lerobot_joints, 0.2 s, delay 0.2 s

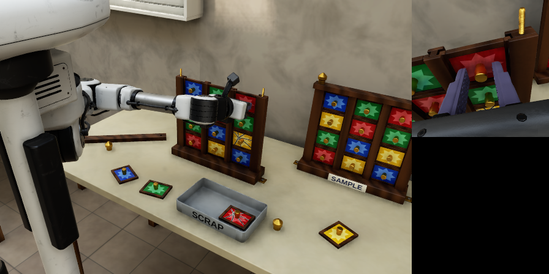R joints -47 80 93 131 -7 -85 96, 796 -120 263, 96 0 -28, 0 -100 0, 31. Torso joints 650. Base. Camera -96 -553 697, 74 46 -49, 54 -84 2
{"j1.pos": -46.7, "j2.pos": 79.7, "j3.pos": 93.0, "j4.pos": 130.6, "j5.pos": -7.2, "j6.pos": -85.3, "j7.pos": 95.9, "grip.pos": 28, "t1.pos": 650.4, "forward.pos": 0.0, "left.pos": 0.0, "turn_left.pos": 0.0}

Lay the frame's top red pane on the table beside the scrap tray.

{"j1.pos": -46.6, "j2.pos": 79.9, "j3.pos": 92.9, "j4.pos": 130.5, "j5.pos": -7.5, "j6.pos": -85.5, "j7.pos": 96.2, "grip.pos": 0, "t1.pos": 650.4, "forward.pos": 0.0, "left.pos": 0.0, "turn_left.pos": 0.0}
